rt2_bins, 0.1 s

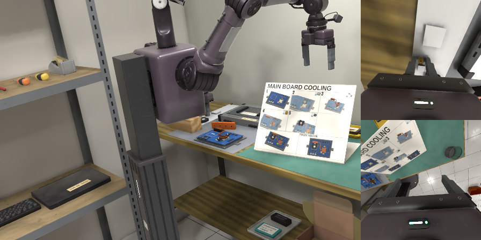R 471 -348 390, 0 0 -100, 0 -100 0, 110. L 423 529 21, 0 0 -100, 36 -93 0, 25. Base. Camera -500 -1446 717, 34 89 -31, 90 -40 -15

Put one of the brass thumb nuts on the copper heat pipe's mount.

0 128 128 128 128 128 128 0 128 128 128 128 128 128 230 128 128 128
